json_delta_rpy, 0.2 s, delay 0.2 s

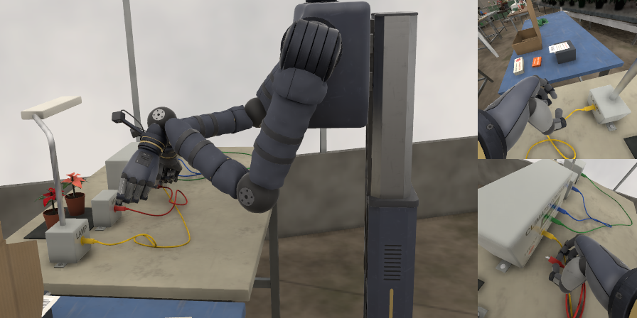R 556 -250 32, 28 15 -95, 4 -99 -14, 1, tips 20 35 106, 19 56 108, 6 46 61, -11 44 55, -22 43 50. L 516 152 134, 43 5 -90, 13 -99 0, 13, tips 17 -28 106, 17 -67 108, 7 -44 74, -10 -40 66, -21 -40 59. Base. Camera 40 1329 571, 15 -95 -27, -99 -15 -4

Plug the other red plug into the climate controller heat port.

{"right": {"position": {"x": 4.7, "y": 0.5, "z": -0.5}, "grip": 0.00, "index": {"index_x": -0.5, "index_y": 1.0, "index_z": 0.3}}}
